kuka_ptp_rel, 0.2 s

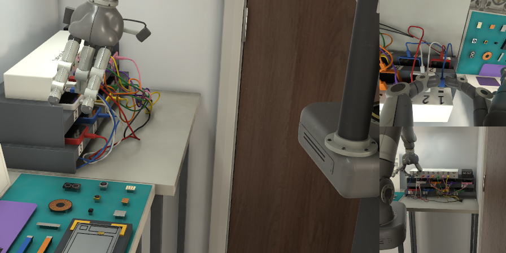R joints -59 27 23 92 -27 60 -98, 199 612 1009, 1 21 -98, -97 22 3, 8, tips 0 -17 159, 30 126 155, 0 14 161, -30 126 155. Torso joints 708. Base. Camera -944 607 1415, 90 -17 -39, -17 -99 4

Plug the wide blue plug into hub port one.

PTP_REL {A1 -0.34, A2 1.18, A3 -0.15, A4 -1.87, A5 -0.59, A6 0.87, A7 -0.27}
GRIP(0.0)
